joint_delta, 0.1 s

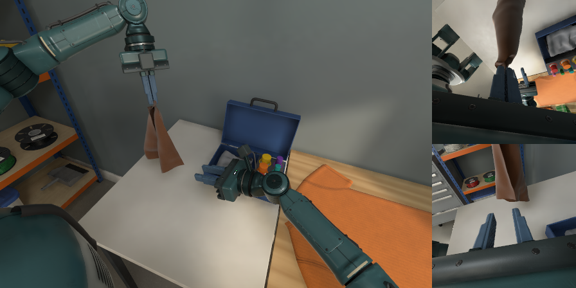R joints 62 59 -72 109 137 -37 -69, 449 -78 160, 13 94 -30, 99 -14 0, 28. L joints 109 21 -84 60 121 -109 96, 502 94 325, -24 -25 -94, 73 -68 -1, 2. Torso joints 363. Base. Camera 78 -235 605, 73 24 -64, 35 -93 5

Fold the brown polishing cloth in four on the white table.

R488430527406536409434500 L500500500500500500500502 B500500500
